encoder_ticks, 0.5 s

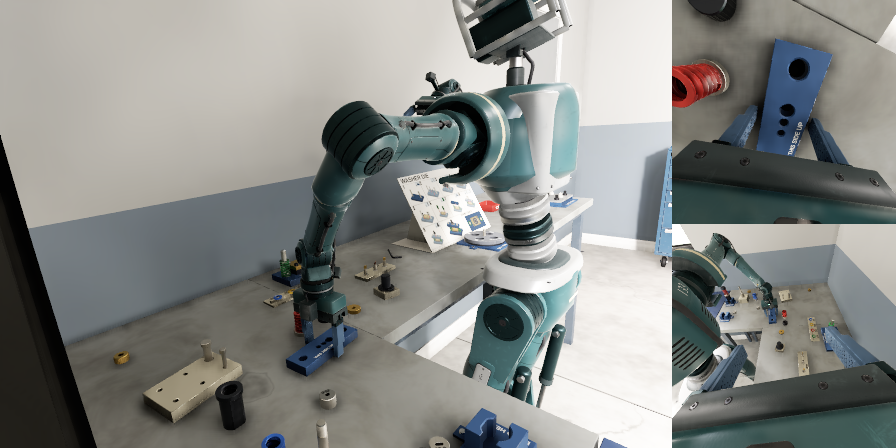R joints 57 36 -12 117 -65 91 -24, 358 -106 466, -5 90 -44, 99 11 11, 110. L joints 50 100 -98 116 -107 45 -60, 219 478 18, 0 0 -100, -99 -14 0, 72. Torso joints 496. Base. Camera -344 925 461, 72 -65 -24, -69 -72 -8
2692,2461,1911,3381,1308,3084,1776,110,2622,3191,931,3363,827,2561,1361,72,496,0,0,2048

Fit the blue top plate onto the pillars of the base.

2692,2461,1911,3381,1308,3084,1776,110,2619,3184,927,3358,821,2554,1365,32,496,0,0,2048
